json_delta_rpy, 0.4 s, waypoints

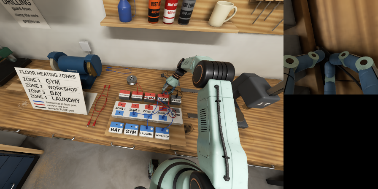R 544 97 14, -37 39 -85, 59 -61 -53, 8, tips 0 -20 147, 8 2 142, -7 2 142. Base. Camera 41 219 675, 57 7 -82, 13 -99 0

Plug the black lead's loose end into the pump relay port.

{"arm": {"position": {"x": 0.0, "y": -0.1, "z": 2.5}, "grip": 0.00, "thumb": {"thumb_x": 0.0, "thumb_y": 0.3, "thumb_z": -0.1}, "index": {"index_x": -7.9, "index_y": -0.9, "index_z": -3.3}, "middle": {"middle_x": 8.9, "middle_y": -1.9, "middle_z": -4.3}}, "base": {"forward": 0.0, "left": -0.1, "turn_left": 0.0}}
